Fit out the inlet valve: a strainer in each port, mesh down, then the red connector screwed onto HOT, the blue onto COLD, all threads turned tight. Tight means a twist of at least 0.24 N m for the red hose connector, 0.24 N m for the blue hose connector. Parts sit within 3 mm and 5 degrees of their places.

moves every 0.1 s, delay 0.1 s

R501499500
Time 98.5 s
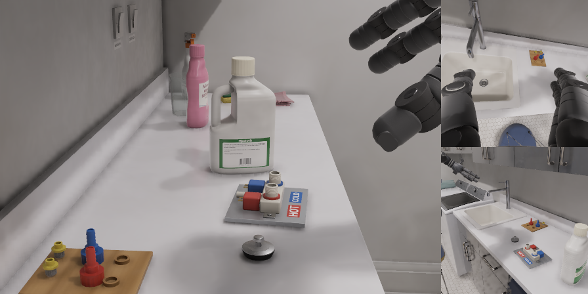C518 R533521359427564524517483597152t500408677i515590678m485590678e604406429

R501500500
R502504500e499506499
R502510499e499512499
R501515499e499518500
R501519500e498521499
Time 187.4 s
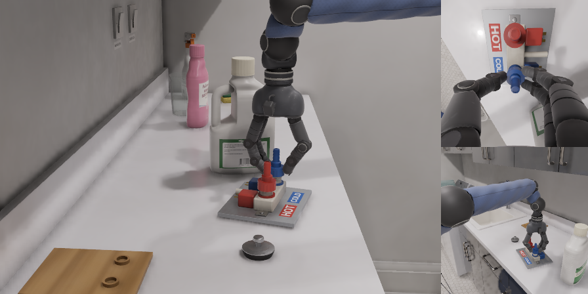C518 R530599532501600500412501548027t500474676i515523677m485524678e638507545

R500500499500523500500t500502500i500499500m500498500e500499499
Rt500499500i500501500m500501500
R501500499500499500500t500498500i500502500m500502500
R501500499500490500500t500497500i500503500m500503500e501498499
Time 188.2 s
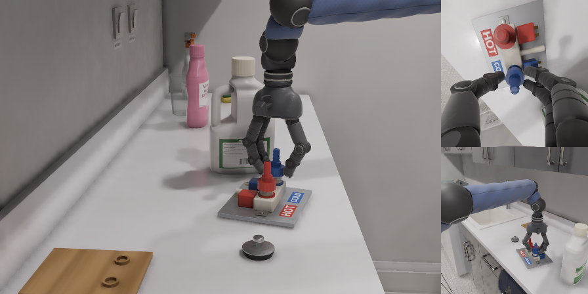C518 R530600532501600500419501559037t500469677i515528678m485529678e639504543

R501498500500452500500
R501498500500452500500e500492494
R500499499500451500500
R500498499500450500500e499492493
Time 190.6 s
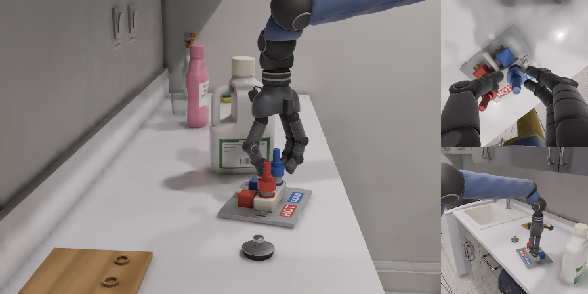C518 R529599532501600500580499560042t500467677i515531678m485532678e639491533

R502499498499451500500t500501500m500499500e499503502
R502498499499451500500t500509500i500492500m500495500e500503502
R502498499500452500500t500506500i500490500e499503502
R501498498500459500500t500505500i500496500m500495500
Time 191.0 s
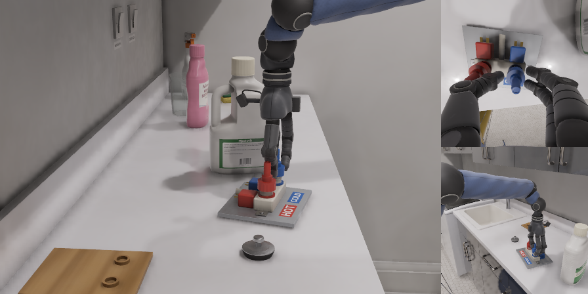C518 R530599532501600500520500598039t500469677i515530678m485530678e639492533

R501498498500477500500t500499500i500496500m500495500
Rt500499500i500501500m500495500
Rt500506498i500495499m500496499
Rt500514496i500490497m500491497
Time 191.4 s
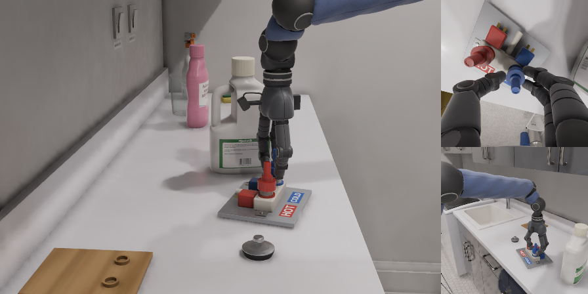C518 R530599532501600500482500598031t500472677i515525678m485526679e639491533

R500499498500508500500e498511509
R500498498500527500500m500491497
R500498499500544500500t500513496i500489497m500488496
R500498499501551500500t500515495i500488496m500487496
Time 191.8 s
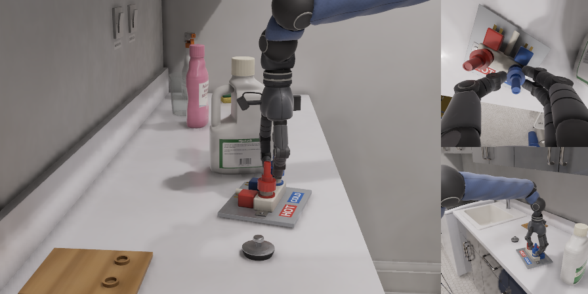C518 R530599532501600500499500600028t500475676i515524678m485525678e639494535

R500498499501551500500t500518493i500486495m500485495
R500498499501551500500i500486495
R500498499501551500500e496512508
R500498499500550500500
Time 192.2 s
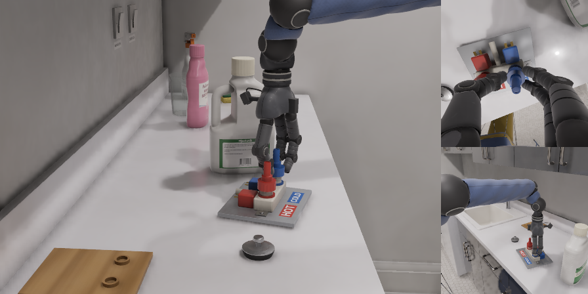C518 R530600532501600500560499580027t500475676i515524678m485525678e638500540

R500498499500550500500e497510506
R500498499501549500500
R501498499501549500500
R501498499501549500500
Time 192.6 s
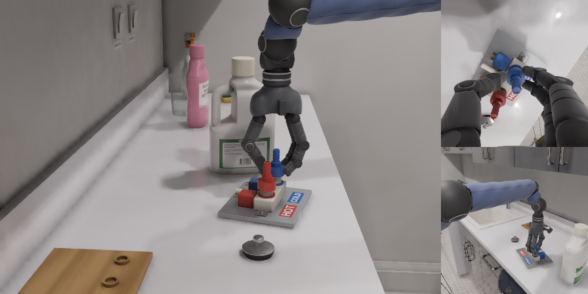C518 R529600533501600500599499510027t500475676i515524678m485525678e638503542

R501498499500549500500e496509505
R500498498500549500500
R501498498500549500500e497505503
R501498499501549499500e497502501
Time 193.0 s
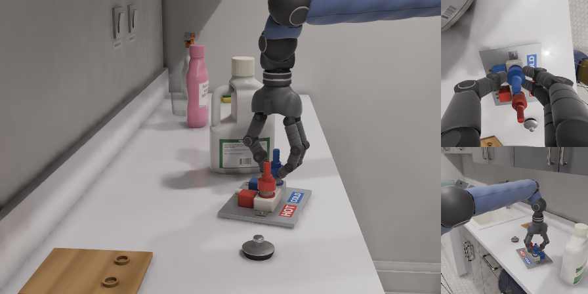C518 R530600533500600500586500449027t500475676i515524678m485525678e638507545

R501498498501549499500e497501500
R500498498500549500500e499502500
R500498498500549500500e500502501
R501498498501549500500e499502501
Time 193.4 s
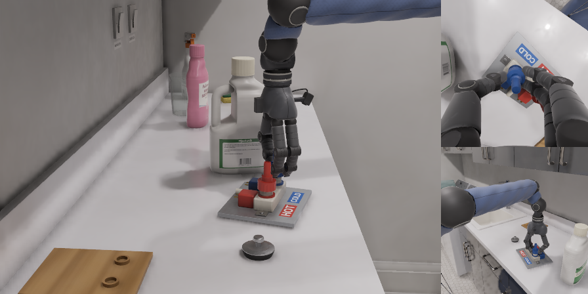C518 R530600533501600500532500405027t500475676i515524678m485525678e638507545

R500498498501549500500e499502501
R500498498500549500500e499502501
R500498498500549500500e499502501
R500498498501549500500e499502501
